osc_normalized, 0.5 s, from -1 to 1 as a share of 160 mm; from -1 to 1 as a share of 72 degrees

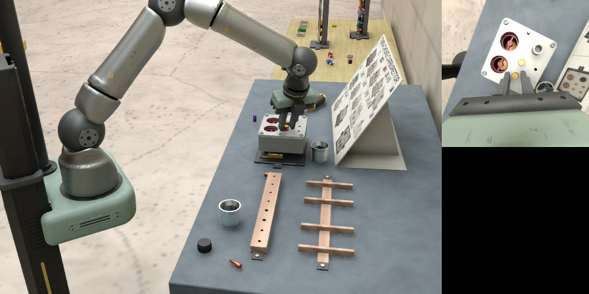R 585 -110 105, 4 34 -94, 99 -13 -1, 22. Base. Camera -150 -1234 746, 37 80 -47, 90 -44 -4

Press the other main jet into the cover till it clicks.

[0.003, 0.017, -0.008, -0.249, 0.030, -0.001, 0.60, 0.000, 0.000, 0.000]
